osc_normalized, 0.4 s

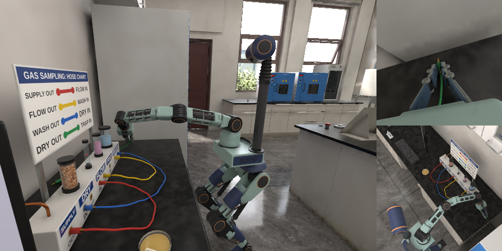R 676 -284 24, -10 -68 -73, -99 14 0, 14. Base. Camera 589 999 456, -25 -93 -25, -97 26 2

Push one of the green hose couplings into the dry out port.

[-0.178, -0.028, 0.137, 0.001, 0.002, 0.078, 1.00, 0.000, 0.000, 0.000]
